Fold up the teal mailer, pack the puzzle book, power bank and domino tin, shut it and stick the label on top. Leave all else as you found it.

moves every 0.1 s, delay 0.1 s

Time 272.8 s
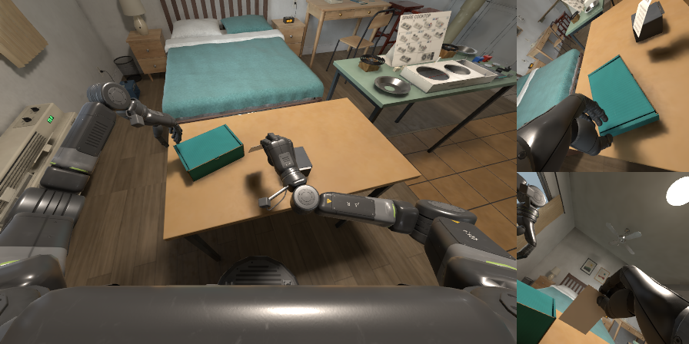C555 R502603351465547581481412543000t516547622i521555626m503555626r489544619l473551609e603597281 L419616366490599490428486432023t515472625i521434625m504434626r487434622l473431609e389586285 E500554

R440501528500489500500e454501531
R439501528500488500500e451499529
R439500528500488500500e450496526
R439500528500490500500t503532481m500485491e446495523
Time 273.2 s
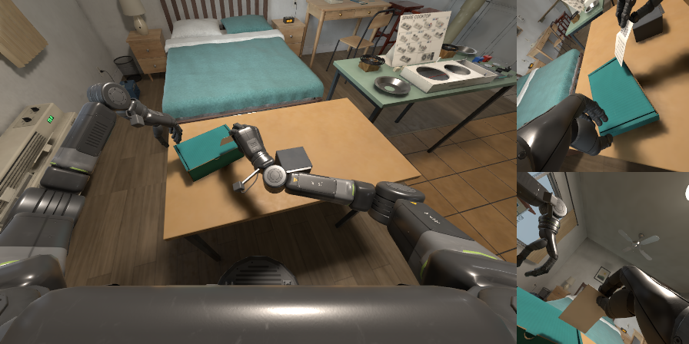C555 R476604363452547574474412539000t516547622i522555626m505555626r489544619l473551609e584598294 L419616366490599490428486432023t515472625i521434625m504434626r487434622l473431609e389586285 E500554

R440500528500494500500e440495519
R443501525e438495513
R464500515
R487499505
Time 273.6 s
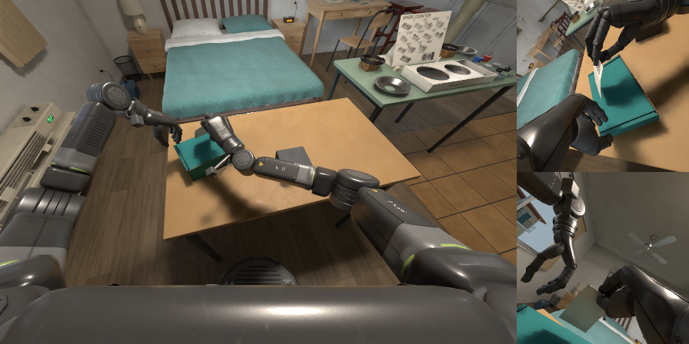C555 R451604374446547570471412537000t516547622i522555626m504555626r489544619l473551609e561596302 L419616366490599490428486432023t515472625i521434625m504434626r487434622l473431609e389586285 E500554

Rt503531481m501484490
R503500499
L501499499
hold
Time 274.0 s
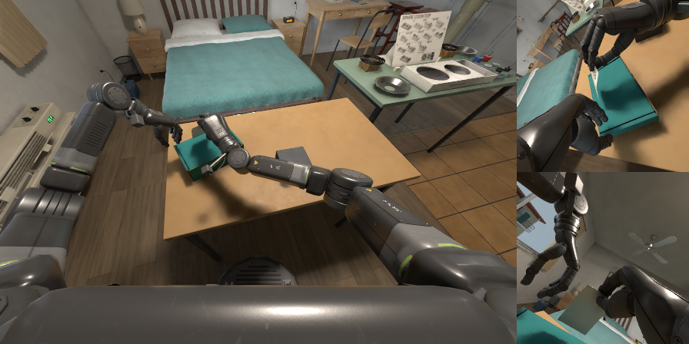C555 R450604375447547570471412537000t516546622i522555626m507555626r489544619l473551609e556596303 L419615366490599490428486432023t515472625i521434625m504434626r487434622l473431609e389586285 E500554

R500508499
R501522499
R503530497
R506528494
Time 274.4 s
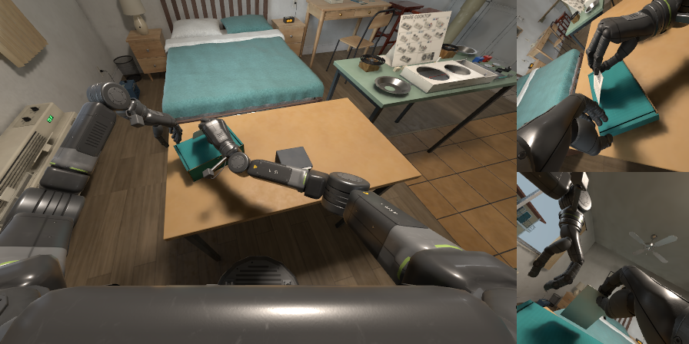C555 R450610375447547570471412537000t516546622i522555626m508555626r489544619l473551609e555598301 L419616366490599490428486432023t515472625i521434625m504434626r487434622l473431609e389586285 E500554

R508525491e502508493 L507501506
R508523489 L519506518
R508520489 L530511527
R508518490t503530482 L536514529
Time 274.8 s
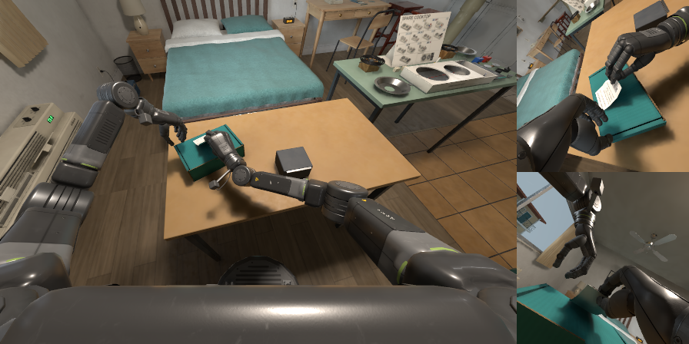C555 R453621371447547570471412537000t516546622i522555626m508555626r489544619l473551609e556602298 L424618372490599490428486432023t515472625i521434625m504434626r487434622l473431609e393586288 E500554

R506512492 L532516523
L522518513
R502501497i497471484m498483489r500499500 L510517505
L504515501
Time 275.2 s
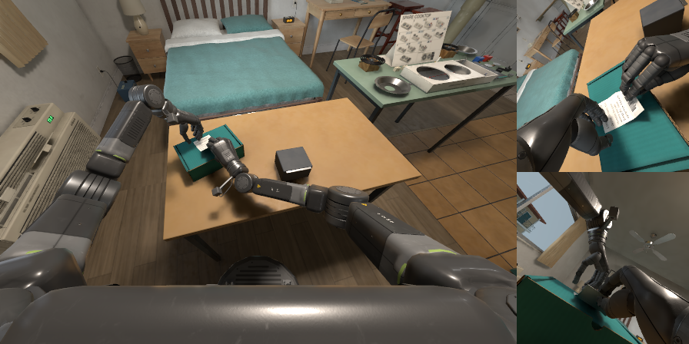C555 R454625368446547570471412537000t517546622i522555626m508555626r488545620l473551609e557605295 L435626380490599490428485432023t515472625i521434625m504434626r487434622l473431609e403588296 E500554

L501510500
Rt505530482m502485491 L501505499
Rt502516492i499485493m503492496r500499500
Rt499500500i501500500m500500501r500501500 Lm500497501
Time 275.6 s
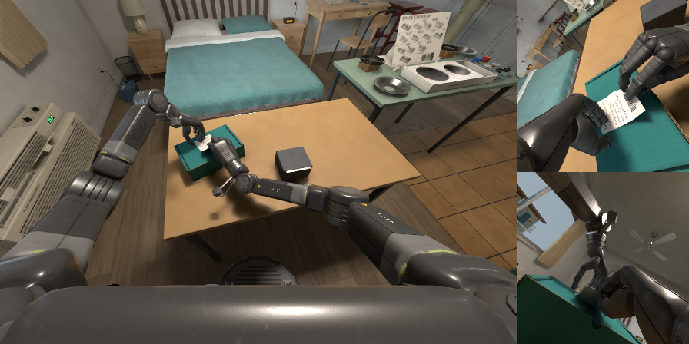C555 R454626369447547570471412537000t516546622i521555626m504554625r488544620l473551609e557605296 L435628381490599491428487432021t515472625i521436625m504436625r487434622l473431609e405589297 E500554

Rt499499500i500501500m498500500l500501500
Rt499499500i499502500m499501499r500502500l500502500 Li501497501m500496501
Rt499498500i499501500m500501499r500503500l500503500
Rt499497500i500502500m499502499r500503500l500504500 Li501496501m500496501
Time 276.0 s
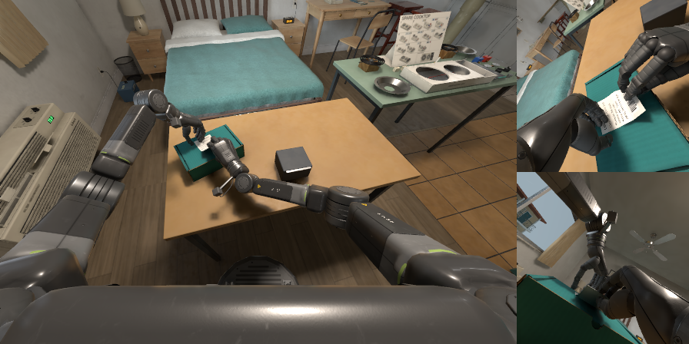C555 R454626369447547570471412537000t516545622i521558626m503557625r488546620l473552609e557605296 L435628381491599491428487432021t515472625i521436625m504436625r487434622l473431609e405589297 E500554

Rt499488501i500506500m500507500r500508500l500511500 Lm500496501
Rt499485501i500505499m501507500r499513501 Li500495502
Rt499485501i500503499m501504500r499513502l500507500 Lm500496502
Rt499489501m501500500l500503500 Li500495502
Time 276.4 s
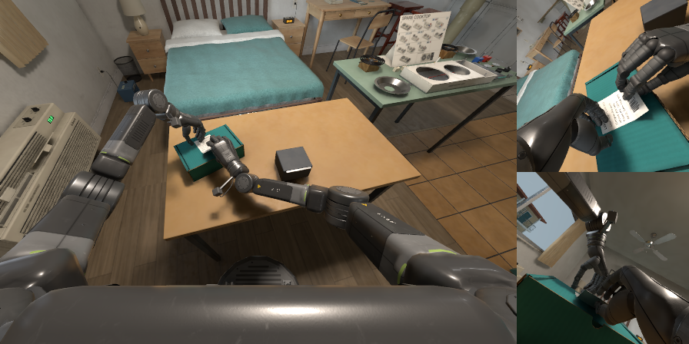C555 R454626369447547570471412537014t516533623i521562626m503563625r488556620l473563609e557605296 L435628381491599491428487432022t515472625i521436625m504434625r487434622l473431609e405589297 E500554

R500496502496500498500
R498493505491500493500t498497501 Li500494501
R496489507487500490500t498499501
R495490507485500488500t498500501e500479518 Li500493501
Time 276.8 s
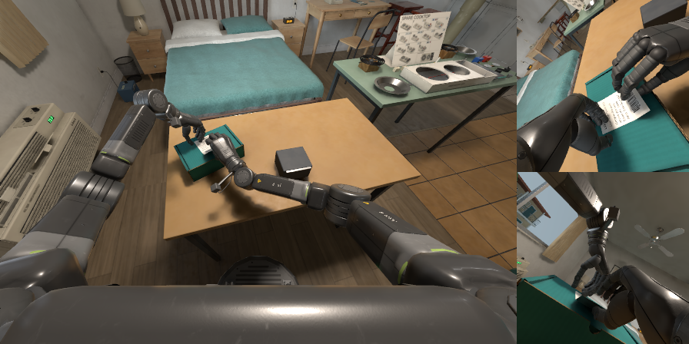C555 R454624370450556566466417545021t516526624i521562625m504562625r487562622l473564609e558604297 L435628381490599491428487432023t515472625i521436625m504434625r487434622l473431609e405589297 E500554

R495493506484499487500t498502500
R496495505482499486500t498503500
R496495506481500485500t499503500 Li500493501m499497501
R499497502484500488500t499504500
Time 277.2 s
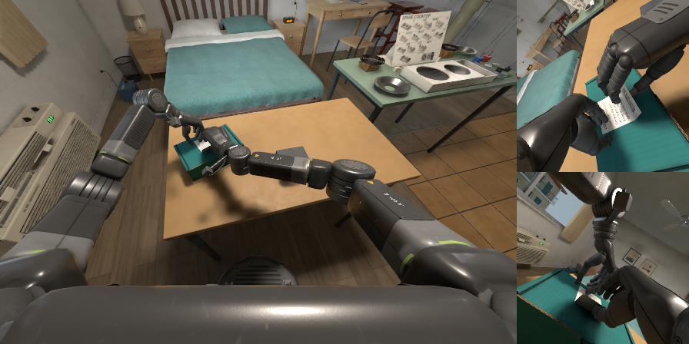C555 R452622372462578549452438562020t515527625i521562625m504562625r487562622l473564609e557591306 L435628381490599491428487432023t515472625i521436625m504434625r487434622l473431609e404589297 E500554

R505502494491500493500t499504499
R509504488t499504499 Li500492502
R510501486t499504499 Lm500497502
R510495485t499503499
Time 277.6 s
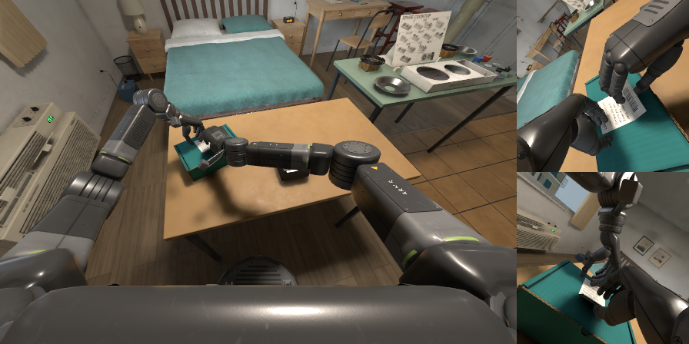C555 R454624370470587540447450568016t515531625i521562625m504562625r487562622l473564609e556580311 L436628380491599491428487432023t515472625i521435625m504434625r487434622l473431609e405589296 E500554

R511492483e515497500
R510491484 Li500493501
Lm500499501
hold
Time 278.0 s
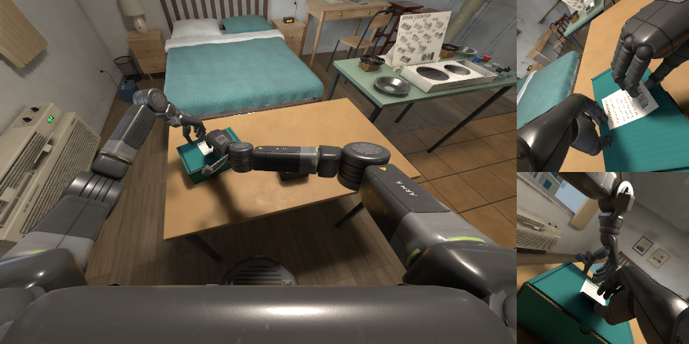C555 R457623364470586540447450568014t514533624i521562625m504562625r487562622l473564609e561581311 L436628381491599491428487432025t515472625i521433626m504432626r487434622l473431609e404589297 E500554

Rt501499500 Lm500501500
R500500500
Rt501498500 Li499495501m500501500
R501499499499500500500t500496500i500503500m500503500r500503500l499503500 Lm500502500
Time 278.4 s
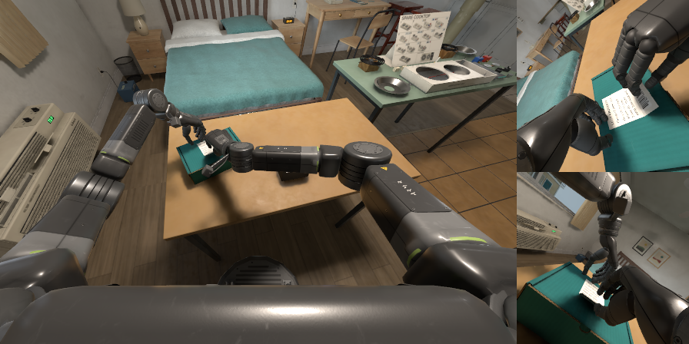C555 R457622364470587540447450568015t515533624i521562625m504562625r487562622l473564609e562580311 L436628381491599491428487432025t515472625i521433625m504432626r487434622l473431609e404589297 E500554

R506499492497502498500t500491500i500508500m500509500r500509500l500509500 L501500497499502501500
R511499485494504496500t500486500i500513500m500514500r500514500l500514500 L503494496499504501500
R510501489493503495500t500483500i500517500m500517500r500515500l500513500 L509491491499504501500
R505503497493501494500t500483500i500517500m500516500r501514500l500516500 L514491484500502501500i500501500
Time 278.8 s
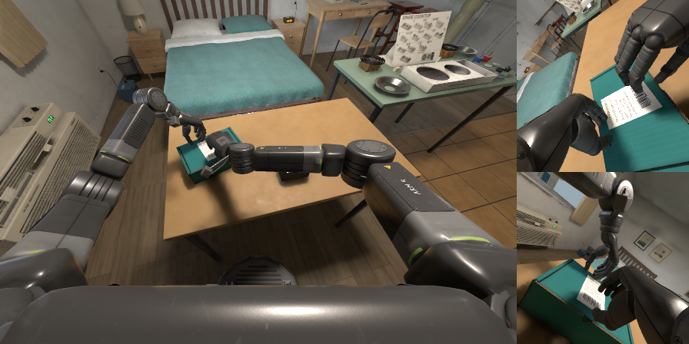C555 R460623360474590535447456573036t515522624i521572625m504573625r487573622l473575610e563579311 L436627380490599491425486435026t515472625i520429626m504434626r487434622l473431609e405588296 E500554

R501506501494500495500r500511500 L515495480i501505499
R500508502495500497500 L513498481m500500499
R500511502 L510501486
R501513502e496502500 L507502491
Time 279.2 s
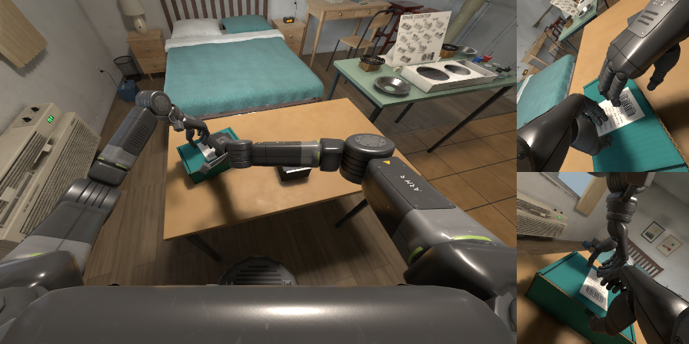C555 R461626361480594528445465576063t515508624i521586625m504586625r487586622l473589609e561576313 L442625372489599491425486435024t515473625i521433625m504434625r487434622l473431609e402591293 E500554

R501513501r500501500l500501500e496503499 L504504495i500501500
R500509501500500500500e496505498 L502505497
R500509500 L501506498
R501508499 L500507499
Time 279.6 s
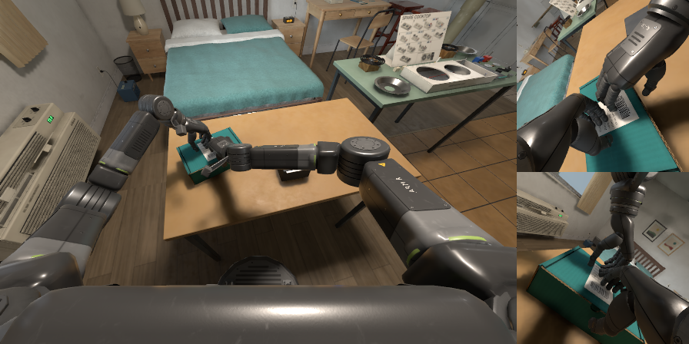C555 R460632361480594528445466576064t515507624i521586625m504586625r487587622l473589609e560578312 L443628371489599491425486435023t515473625i521434625m504434625r487434622l473431609e402593291 E500554

R504505494 L497505504
R507503490m501500501 L493503510
R508502488 L490503515
R508502488m501495500 L490502516i499497501m500499501
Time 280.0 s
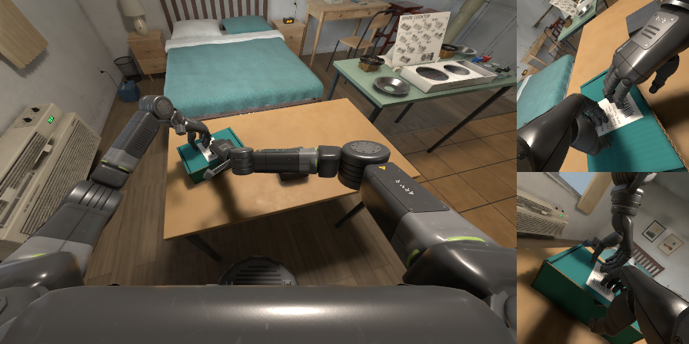C555 R462633359480594528445465576066t515507624i521587625m504590625r487587622l473589609e561580312 L441628374490599491425487435021t515473625i521437625m504435624r487434622l473431609e402593293 E500554

R506502491 L493502510i499496501
Rm500493500 Li499495502m500498502
Li500494502
Rm500492500 Lm500497502
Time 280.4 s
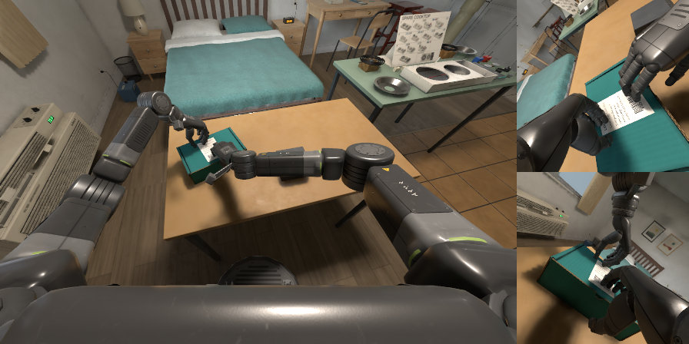C555 R463633357479594529445465576066t515507624i521587625m504590625r487587622l473589609e564581311 L439628378490599491425487435021t515473625i521437625m504436625r487434622l473431609e404590296 E500554

R502501499m500492500 L499502500t500501500i500492501m500496502r500499500l500499500
R505492497m500491500 L498494499t500506500i500485501m500489501r500493500l500493500
R509481494e511486505 L496483497t500512500i500478500m500483501r500488500l500488500
R517469493m500498500e519479505 L492469492500497500500t500516500i500479499m500479499r500484500l500486500
R526463493m500504500e527475504 L487460485500494500500t500515500i500489499m500487499r500486500l500487500
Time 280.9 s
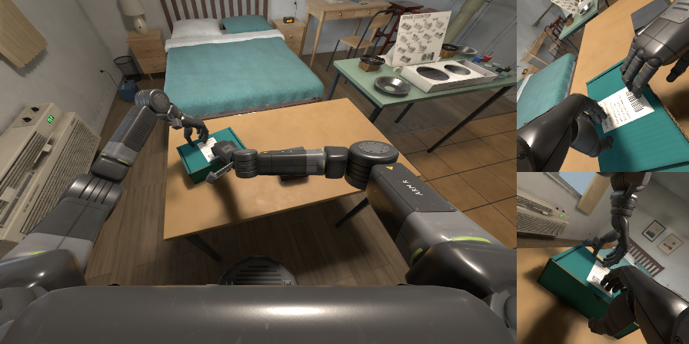C555 R465630355480594528445466576062t515507624i521587625m504582625r487587622l473589609e566578311 L438625377490599491425486435038t515478625i521423626m504426626r487427622l473425609e404589295 E500554

R536461496m500505500 L481459476500490500500i500497500m500494499
R543465499 L475465468500487500500
R549469504 L471471463500485500500i500502500l500499500
R551475508e545475487 L470477460499484500500
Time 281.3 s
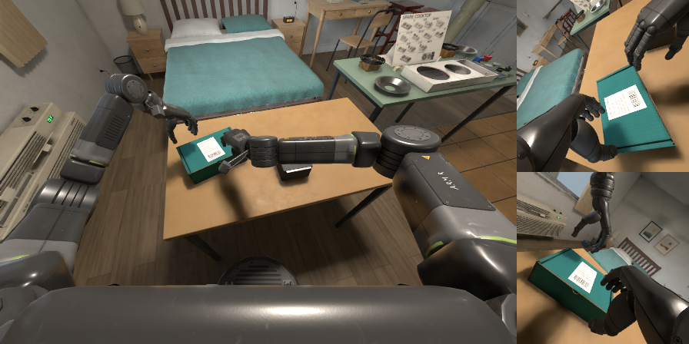C555 R479615354480594528445466576064t515507624i521587625m504586625r487587622l473589609e581568311 L430610368491599490434487426064t515492625i521413626m504413625r487414622l473412609e393586289 E500554

R552481511e544477483 L470483458499484500500
R552486513e542480480 L470486457499484500500
R546490513e534484481 L474491462499486500500
R538493512e524486485 L479494469499489500500
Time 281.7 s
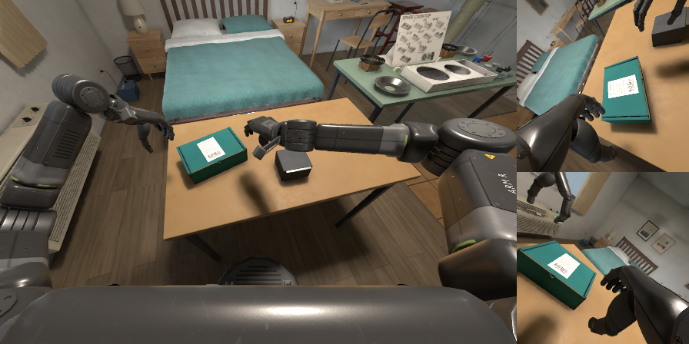C555 R500607358480594528445466576064t515507624i521587625m504586625r487587622l473589609e599559304 L417602351494599488453486413064t515493625i521414625m504413625r487414622l473411609e379584273 E500554

R523496508e513493491 L487497482
L496498494500498500500
hold
R500500500
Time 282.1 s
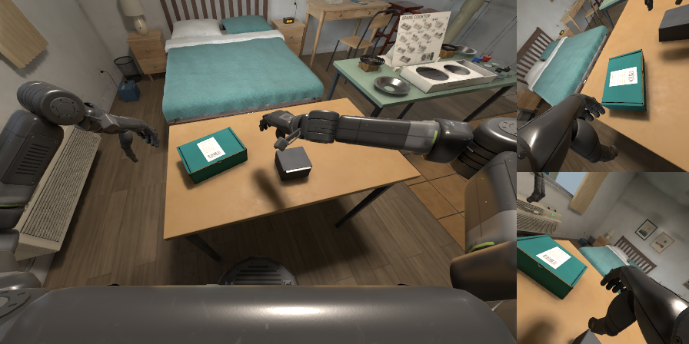C555 R510605362480594528445466576064t515507624i521587625m504586625r487587622l473589609e606556300 L411601343495599487462486408064t515493625i521414625m504413625r487414622l473411609e373581264 E500554

hold
L501499498
hold
hold
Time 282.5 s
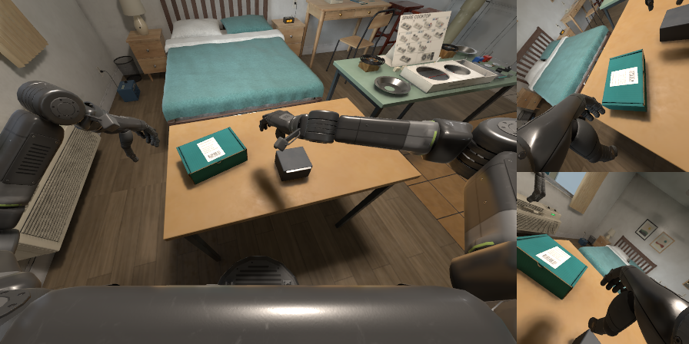C555 R510605362480594528445466576064t515507624i521587625m504586625r487587622l473589609e606556300 L411601343495599487463486408064t515493625i521414625m504413625r487414622l473411609e373581264 E500554

hold
hold
hold
hold
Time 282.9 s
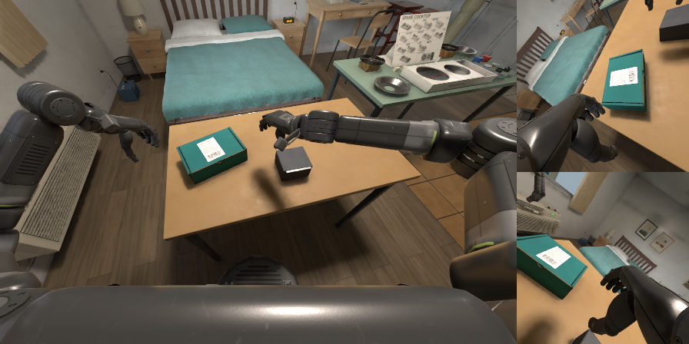C555 R510605362480594528445466576064t515507624i521587625m504586625r487587622l473589609e606556300 L411601343495599487463486408064t515493625i521414625m504413625r487414622l473411609e373581263 E500554

hold
hold
hold
hold
